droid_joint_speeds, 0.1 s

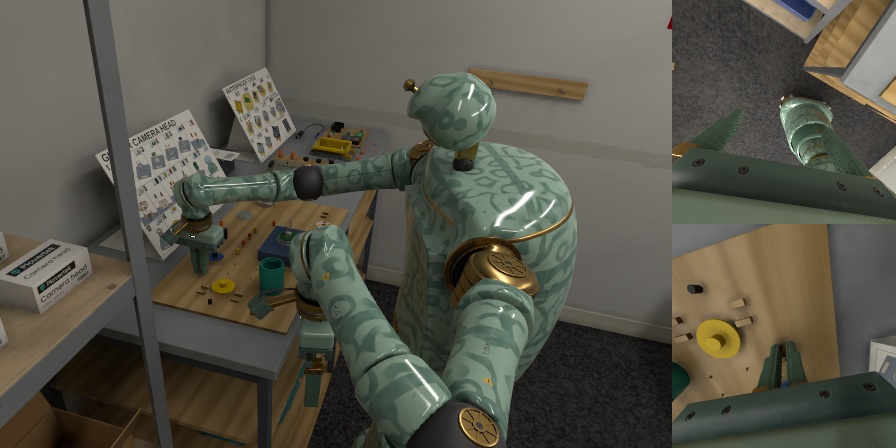R joints 78 16 -60 58 102 -122 4, 621 -161 885, 0 -1 -100, 96 -29 0, 8. L joints 109 70 -85 138 143 -119 109, 341 271 1021, 0 0 -100, -1 -100 0, 110. Torso joints 286. Base. Camera 359 801 1586, -5 -87 -50, -100 2 8

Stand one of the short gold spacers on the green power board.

[0.10, 0.01, 0.00, 0.04, 0.16, -0.16, 0.13, 0.95, 0.00, 0.00, 0.00, 0.01, 0.00, 0.00, 0.00, 0.00, 0.000, 0.000, 0.000, 0.00]
